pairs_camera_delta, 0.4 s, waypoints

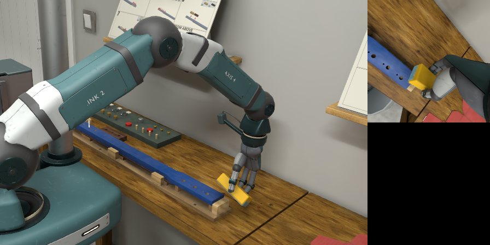R 131 176 1143, -48 87 -12, 50 38 78, 43, tips 7 20 123, 21 75 125, 4 80 125. Base. Camera 1547, 5 -92 -39

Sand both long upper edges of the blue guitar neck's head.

position x=-18 y=-20 z=-2 rotation rx=+9.9 ry=+8.5 rz=-10.6 grip=-15 thumb thumb_x=+6 thumb_y=+32 thumb_z=-9 index index_x=-1 index_y=-23 index_z=-6 middle middle_x=+0 middle_y=-12 middle_z=-2 | base forward=+0 left=+0 turn_left=+0.0
